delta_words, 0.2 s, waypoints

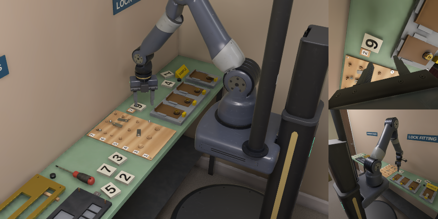R -65 953 1439, 1 100 0, 99 -1 15, 57. Base. Camera 1008, 1 57 82, 100 -2 0

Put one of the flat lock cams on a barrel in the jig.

R left 71 down 7 near 49 cw 15 B500500500
